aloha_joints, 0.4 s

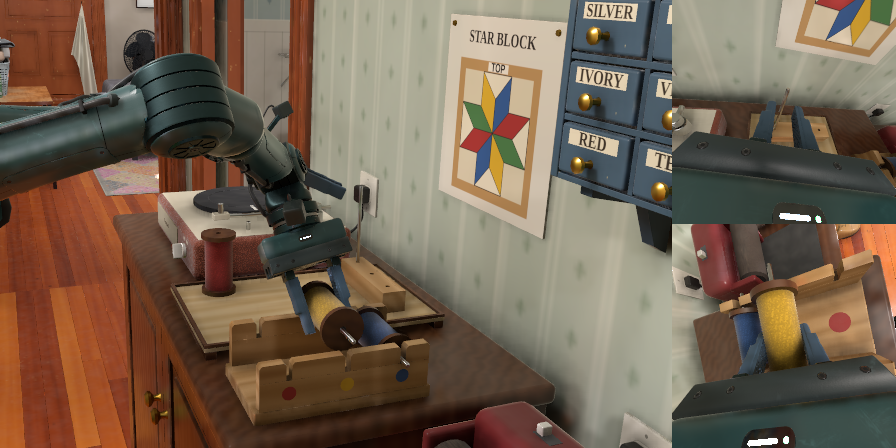R joints 112 20 -125 87 -91 86 -24, 536 -204 92, 17 -50 -85, -98 1 -20, 44. L joints 83 34 -84 95 27 -54 -112, 669 101 183, 89 -18 -41, -19 -98 1, 24. Torso joints 263. Base. Camera 175 -1074 500, 37 88 -28, 92 -38 4
[1.446, 0.599, -1.463, 1.654, 0.467, -0.949, -1.951, 0.21, 1.952, 0.345, -2.188, 1.526, -1.589, 1.500, -0.422, 0.40, 0.263, 0.000, 0.000, 0.000]

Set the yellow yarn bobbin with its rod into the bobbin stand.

[1.445, 0.543, -1.468, 1.541, 0.482, -0.896, -1.980, 0.21, 1.901, 0.337, -2.206, 1.519, -1.624, 1.464, -0.392, 0.31, 0.263, 0.000, 0.000, 0.000]
